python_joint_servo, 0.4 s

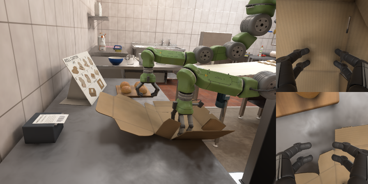R joints 8 32 36 25 146 115 -38, 639 -265 28, -1 7 -100, -99 14 1, 49, tips 18 -32 131, 18 32 131, -18 32 131, -18 -32 131. L joints -16 5 50 44 42 -121 -32, 542 62 -6, 1 0 -100, 0 100 0, 66, tips 18 41 143, 18 -41 142, -18 -41 143, -18 41 142. Torso joints 704. Base. Camera 846 730 404, -14 -93 -33, -99 13 5
right.servo_j([0.147, 0.565, 0.622, 0.437, 2.540, 2.008, -0.672])
right.gripper.move(0.049)
right.move_thumb(0.018, -0.032, 0.131)
right.move_index(0.018, 0.032, 0.131)
right.move_middle(-0.018, 0.032, 0.131)
right.move_ring(-0.018, -0.032, 0.131)
left.servo_j([-0.284, 0.081, 0.873, 0.765, 0.727, -2.117, -0.561])
left.gripper.move(0.066)
left.move_thumb(0.018, 0.041, 0.143)
left.move_index(0.018, -0.041, 0.142)
left.move_middle(-0.018, -0.041, 0.143)
left.move_ring(-0.018, 0.041, 0.142)
torso.move(0.704)
base.move(0.000, 0.000, 0.000)

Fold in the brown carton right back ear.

right.servo_j([0.114, 0.564, 0.516, 0.463, 2.602, 1.890, -0.565])
right.gripper.move(0.048)
right.move_thumb(0.018, -0.032, 0.130)
right.move_index(0.018, 0.033, 0.131)
left.servo_j([-0.283, 0.087, 0.849, 0.761, 0.714, -2.092, -0.576])
left.move_index(0.018, -0.042, 0.144)
left.move_ring(-0.018, 0.041, 0.143)
